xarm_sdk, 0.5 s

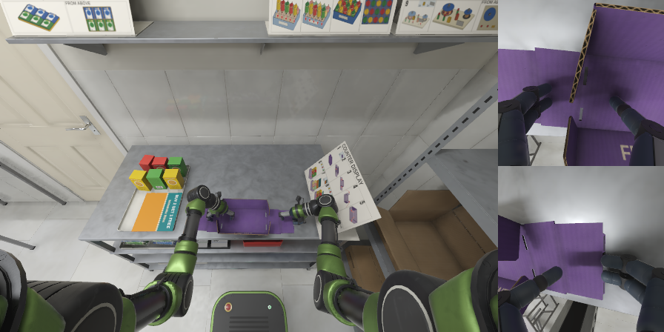R 485 -199 851, 5 34 -94, -2 -94 -34, 50, tips 0 -33 130, 12 34 131, -12 34 130. L 496 141 859, 0 1 -100, -3 -100 -1, 84, tips 0 51 145, 12 -50 146, -12 -50 146. Base. Head 0 50. Camera 105 -2 1749, 64 0 -77, 0 -100 0
right.set_servo_cartesian([485.1, -198.8, 851.0, -160.3, -2.2, -1.7])
right.set_gripper_position(335)
right.move_thumb(0.0, -33.0, 129.6)
right.move_index(11.5, 33.8, 130.8)
right.move_middle(-11.5, 33.6, 130.0)
left.set_servo_cartesian([495.8, 140.9, 858.7, -179.5, -0.3, -1.5])
left.set_gripper_position(568)
left.move_thumb(0.0, 51.1, 145.2)
left.move_index(11.5, -50.4, 146.4)
left.move_middle(-11.5, -50.0, 146.3)
base.move(0.0, 0.0, 0.0)
head.move(0.0, 50.4)

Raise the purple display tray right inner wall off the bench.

right.set_servo_cartesian([485.8, -190.5, 870.4, -160.0, -2.2, -1.7])
right.set_gripper_position(247)
right.move_thumb(0.0, -32.4, 129.5)
right.move_index(11.5, 30.4, 130.7)
right.move_middle(-11.5, 30.7, 130.9)
left.set_servo_cartesian([494.4, 140.6, 847.6, -180.2, -0.1, -1.7])
left.set_gripper_position(599)
left.move_thumb(0.0, 53.8, 145.7)
left.move_index(11.5, -48.2, 147.6)
left.move_middle(-11.5, -54.7, 147.5)
base.move(0.0, 0.1, 0.0)
